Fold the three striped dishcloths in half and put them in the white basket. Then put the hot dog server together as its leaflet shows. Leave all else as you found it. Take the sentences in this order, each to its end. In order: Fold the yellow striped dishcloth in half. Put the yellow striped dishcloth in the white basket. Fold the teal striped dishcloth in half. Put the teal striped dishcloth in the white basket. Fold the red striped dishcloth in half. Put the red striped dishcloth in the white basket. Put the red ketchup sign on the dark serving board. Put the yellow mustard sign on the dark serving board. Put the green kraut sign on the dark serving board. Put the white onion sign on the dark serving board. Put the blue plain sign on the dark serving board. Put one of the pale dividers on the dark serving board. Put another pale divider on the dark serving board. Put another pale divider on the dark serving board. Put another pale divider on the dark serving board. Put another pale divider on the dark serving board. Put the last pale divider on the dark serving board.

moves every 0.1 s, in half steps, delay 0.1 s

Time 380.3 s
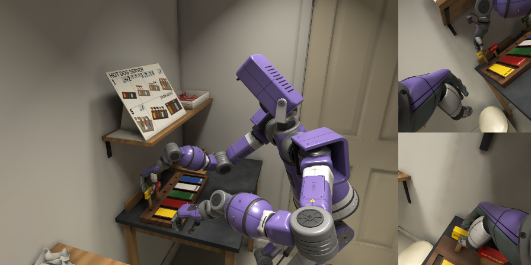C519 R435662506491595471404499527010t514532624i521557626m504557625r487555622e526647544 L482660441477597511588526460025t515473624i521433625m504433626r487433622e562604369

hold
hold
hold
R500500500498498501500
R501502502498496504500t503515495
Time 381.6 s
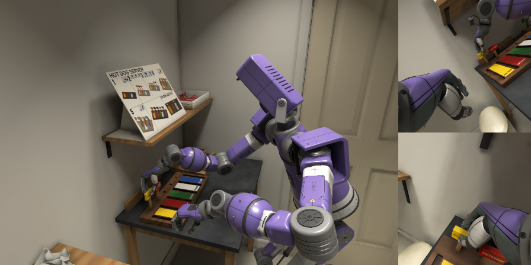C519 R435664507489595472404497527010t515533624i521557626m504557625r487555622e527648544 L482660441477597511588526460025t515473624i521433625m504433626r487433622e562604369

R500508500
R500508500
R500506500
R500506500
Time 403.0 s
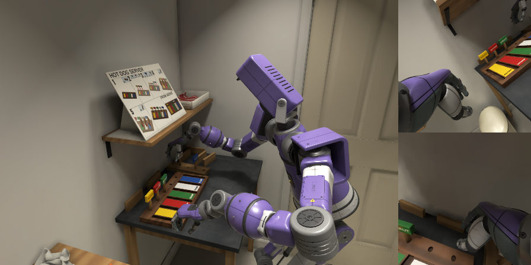C519 R458659587484594469407496536027t515526625i521568626m503568626r487568622e557645589 L482660441477597511588526460025t515473624i521433625m504433626r487433622e562604369

R511500569502508499500
R513502568500506500500
R514502566500504500500
R516504565500504500500
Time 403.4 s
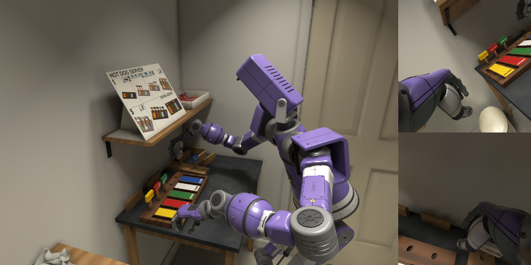C519 R460660604483594470409497541027t515526625i521568626m503568626r487568622e559641593 L482660441477597511588526460025t515473624i521433625m504433626r487433622e562604369

R518506564
R517508557
R516508548
R512506536
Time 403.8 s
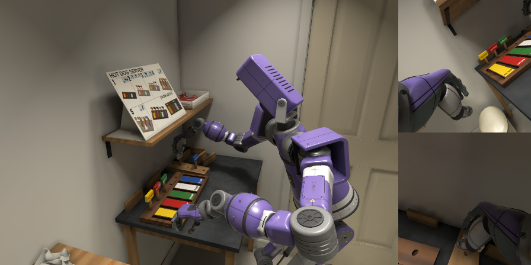C519 R464661617482594470410497543027t515526625i521568626m503568626r487568622e561639596 L482660441477597511588526460025t515473624i521433625m504433626r487433622e562604369

R508506521
R506504511
hold
hold
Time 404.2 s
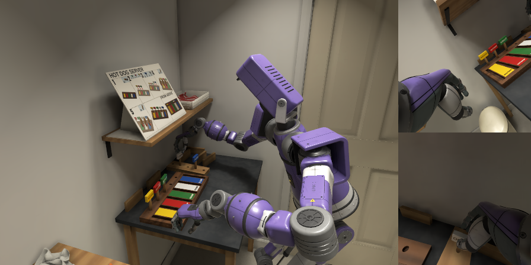C519 R466662621482594470410497543027t515526625i521568626m503568626r487568622e562638597 L482660441477597511588526460025t515473624i521433625m504433626r487433622e562604369

hold
R499504498500502500500
R499510498
R500516500
R500518500
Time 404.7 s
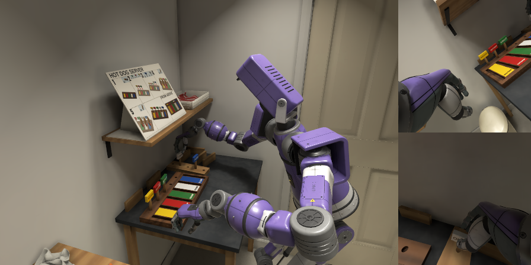C519 R466663621482594470410497543027t515526625i521568626m503568626r487568622e562639596 L482660441477597511588526460025t515473624i521433625m504433626r487433622e562604369

R500520500
R500520500
R500516500502500499500
R500510500
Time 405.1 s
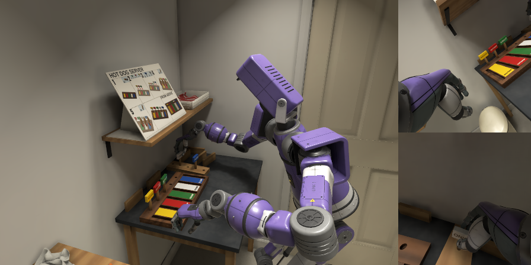C519 R466667621482594470410497543027t515526625i521568626m503568626r487568622e562640595 L482660441477597511588526460025t515473624i521433625m504433626r487433622e562604369

hold
R500502500
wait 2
Rt500505500i500496500m501496500r500497500
Rt500508500i500493500m501494500r500495500
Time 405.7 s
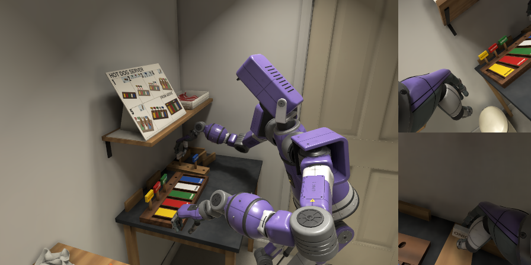C519 R466668621483594471410497543027t515526625i521567626m504568626r487568622e562640595 L482660441477597511588526460025t515473624i521433625m504433626r487433622e562604369

Rm500494500r500495500
Rt500506499i500493499m500494499r500495500
Rt500505500i500493500m500494500r500495500
Rt500501500i500499500m500497500r500495500
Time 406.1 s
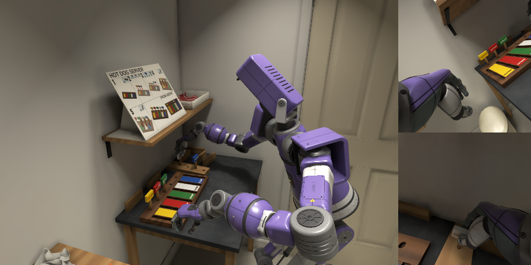C519 R466668621483594471410497543012t515533625i521560626m504560626r487561622e562640595 L482660441477597511588526460025t515473624i521433625m504433626r487433622e562604369

Rt501507498i500497499m500499499r500494500
Rt501514495i499495497m500498498
Rt501518493i499491496m500497498r501498499
Rt501516494r501497499
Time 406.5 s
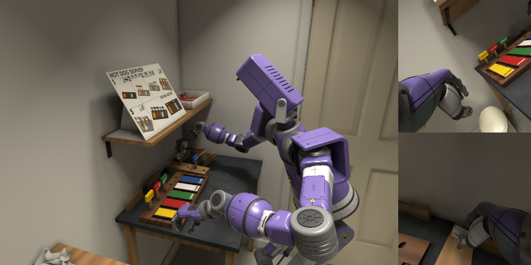C519 R466668621483594471410497543010t516535624i521560626m504559625r487557622e562640595 L482660441477597511588526460025t515473624i521433625m504433626r487433622e562604369

Rt500516494i500489496m500496498
Rt500516495r500498499
Rr500497499
hold
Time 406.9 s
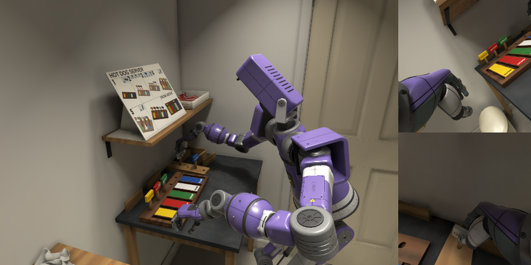C519 R466669621483594471410497543009t516535624i521559625m504559625r488557622e562640595 L482660441477597511588526460025t515473624i521433625m504433626r487433622e562604369

hold
R500494500
R500486500
R500476500
R499470498
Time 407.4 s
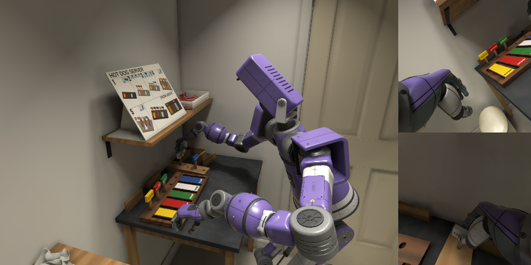C519 R466667621483594471410497543009t516535624i521559625m504559625r487556622e562640596 L482660441477597511588526460025t515473624i521433625m504433626r487433622e562604369

R499470496
R497474490
R493482480
R489490471
